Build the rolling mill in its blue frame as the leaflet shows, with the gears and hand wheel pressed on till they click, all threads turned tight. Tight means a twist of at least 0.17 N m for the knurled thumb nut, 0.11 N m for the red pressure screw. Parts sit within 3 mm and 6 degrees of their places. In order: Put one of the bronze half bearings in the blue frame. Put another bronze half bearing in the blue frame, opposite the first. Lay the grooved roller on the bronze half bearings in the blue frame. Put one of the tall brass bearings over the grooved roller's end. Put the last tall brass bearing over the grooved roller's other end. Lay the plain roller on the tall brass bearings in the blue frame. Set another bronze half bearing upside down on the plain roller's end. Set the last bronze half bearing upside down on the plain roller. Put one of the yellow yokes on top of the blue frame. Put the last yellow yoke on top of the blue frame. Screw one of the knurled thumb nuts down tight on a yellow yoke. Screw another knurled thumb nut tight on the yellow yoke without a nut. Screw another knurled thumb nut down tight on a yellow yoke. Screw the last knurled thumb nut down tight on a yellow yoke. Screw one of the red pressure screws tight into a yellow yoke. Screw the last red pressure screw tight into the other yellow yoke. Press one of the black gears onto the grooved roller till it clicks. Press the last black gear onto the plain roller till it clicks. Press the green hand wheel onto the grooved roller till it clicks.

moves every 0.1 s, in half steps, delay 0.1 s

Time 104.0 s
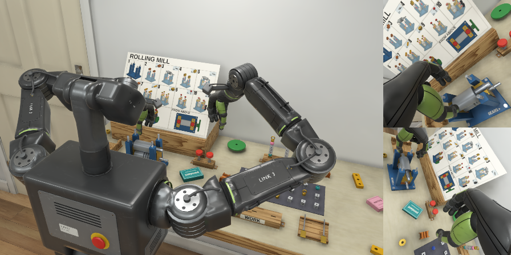C530 R523635493500600499458501591038t515520624i521573625m504574625r487574622l472576609e575617416 L460656518491599505464502407050t515486624i524421626m506421625r490460566l478461560e378609501

hold
L499500498
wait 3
Rt500499500i500502500m500499500
Rt500492501i499510502m500491496r501495498l500499500
Rt500481501i497521501m500478480r501481487l503485496
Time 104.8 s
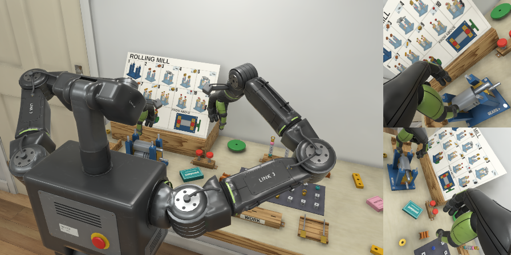C530 R523635493500600499458501591038t515520624i521574625m504574625r487574622l472576609e575617416 L460656518491599505464502407050t515486624i524421626m506421625r490460566l478461560e378609501

Rt500473499i495527498m501472461r502469468l506467481
Rt500476498i495521497m502481457r502473454l506467463
Rr502488461l506481459
Rm501499491r501498478
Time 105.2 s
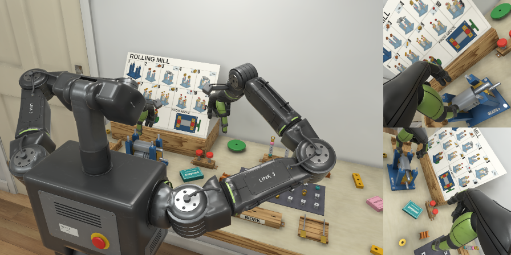C530 R523635493500600499458501591064t515494625i516602625m506544587r489542589l478543589e575617416 L460656518491599505464502407050t515486624i524421626m506421625r490460566l478461560e378609501

Rm500500497l500500489
Rt500499500
Rt500506501i500494501r500500499l500501496
R502514501502510501500t500516501i500483501l500501497
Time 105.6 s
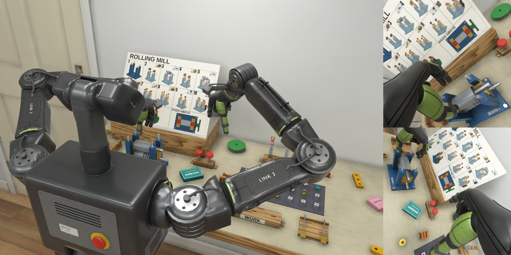C530 R523635493500600499458501591071t515488623i515605624m506543575r490540567l479538563e575617416 L460656518491599505464502407050t515486624i524421626m506421625r490460566l478461560e378609501

R509536505502524501500t500514501i500484501
R514556508500538500500i500487500
R517568511500546500500i500487500 L498498499
R521578515500552500500t500503498i500494500
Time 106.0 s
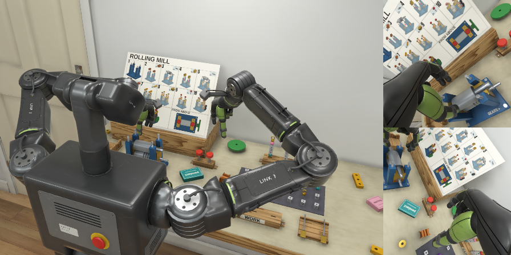C530 R525642494500600500473500596047t515504626i515587625m506543575r490540566l479539560e576620414 L460656518491599505464502407050t515486624i524421626m506421625r490460566l478461560e378609501

R523584515500556500500t500509499i500495500e503516503
R523588515501558498500t500512500i500497500
R523586515502558499500t500503500i500495500m500500499
R521582515502554501500t500501500i500498500
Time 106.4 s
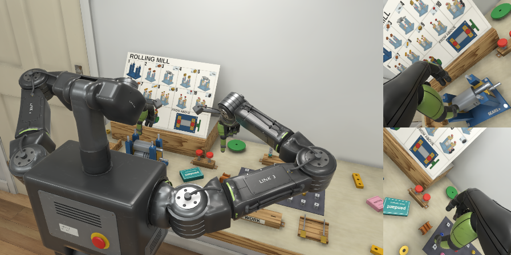C530 R530661498500600500514500599035t515511624i515579625m506543575r490540566l479539560e576623415 L460656518491599505464502407050t515486624i524421626m506421625r490460566l478461560e378609501

R517576513502548501500t500501500i500498500
R512566508501536498500t501512499i501490499m500500498r500501498l500500498
R507554504501520498500t500502500i500499500m500500501r500501500l500500499e495516517
R502544501500508500500t500501500i500503500l500500501
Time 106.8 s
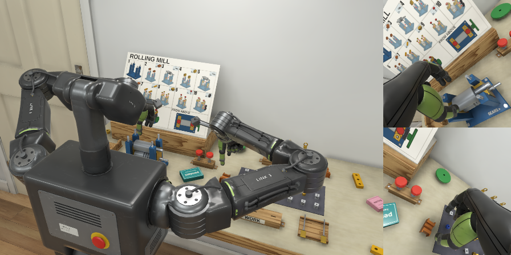C530 R534677501500600500546500589028t515515624i515574625m506543573r490540566l479539559e575629421 L460656518491599505464502407050t515486624i524421626m506421625r490460566l478461560e378609501

R501538498r500500501l500500501
R499526498
hold
hold
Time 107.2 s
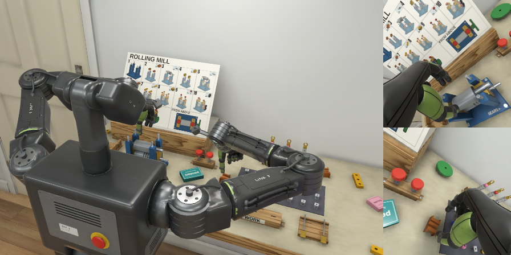C530 R535686501500600500550500587029t515517624i515577625m506543575r490541566l478539560e575632422 L460656518491599505464502407050t515486624i524421626m506421625r490460566l478461560e378609501

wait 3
R498498499
hold
R498498499
hold
hold
R497518497
R497536495
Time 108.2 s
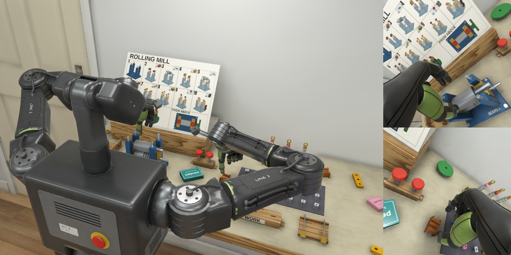C530 R535686502500600500550500587029t515517624i515577625m506543575r490541566l478539560e575633423 L460656518491599505464502407050t515486624i524421626m506421625r490460566l478461560e378609501

R497544495
R499538496
R499530496
R499522498
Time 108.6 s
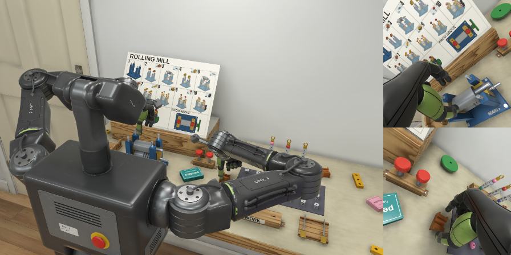C530 R534695501500600500549500587029t515517624i515577625m506543575r490541566l478539560e575637423 L460656518491599505464502407050t515486624i524421626m506421625r490460566l478461560e378609501

R498514499
R498510499
hold
R499500498
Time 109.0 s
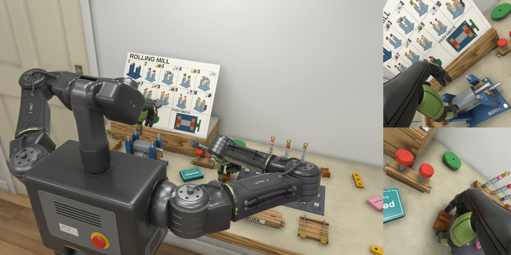C530 R534699501500600500550500587029t515517624i515577625m506543575r490541566l478539560e574639423 L460656518491599505464502407050t515486624i524421626m506421625r490460566l478461560e378609501

hold
hold
Rt500507500i500495500
Rt500512500i500489500
Rt500502500i500497500
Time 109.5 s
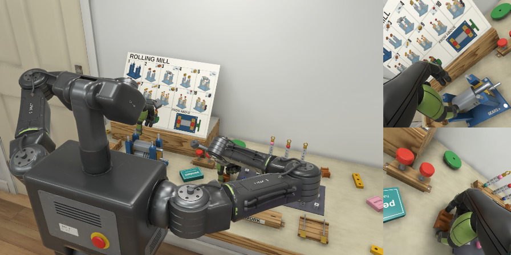C530 R534699501500600500550500587024t515520624i515574625m506543575r490541566l478539560e574639423 L460656518491599505464502407050t515486624i524421626m506421625r490460566l478461560e378609501

Rt500506499i500495499m500500499r500500499l501500499
Rt501512497i501489497m500500497r500500497l501500497
Rt501521495i502481495
Rm500500497r500500497l501500497
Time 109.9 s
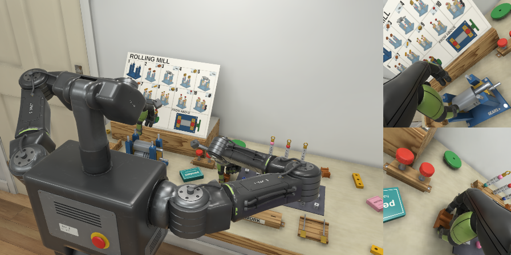C530 R534699501500600500550500587015t515526624i516568625m506543573r490541564l479539558e574639423 L460656518491599505464502407050t515486624i524421626m506421625r490460566l478461560e378609501

Rm500500497r500500497l500500498
Rt502518495i502482495m500500497l500500498
Rm500500497r500500497l500500498
Rm500500497l500501498
